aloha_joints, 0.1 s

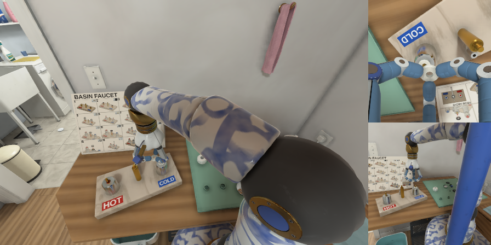R joints -1 -1 34 103 0 78 -9, 353 202 152, 2 -1 -100, 72 70 0, 19, tips 0 -18 132, 15 9 133, -15 8 132. Torso joints 375. Base. Camera 25 139 571, 77 -11 -62, -14 -99 0
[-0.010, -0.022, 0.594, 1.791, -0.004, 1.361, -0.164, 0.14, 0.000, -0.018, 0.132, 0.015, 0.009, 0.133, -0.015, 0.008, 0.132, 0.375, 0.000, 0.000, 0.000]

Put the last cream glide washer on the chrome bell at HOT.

[-0.120, 0.092, 0.683, 1.669, -0.065, 1.388, 0.028, 0.03, 0.000, -0.015, 0.131, 0.009, 0.006, 0.129, -0.010, 0.006, 0.129, 0.375, 0.000, 0.000, 0.000]
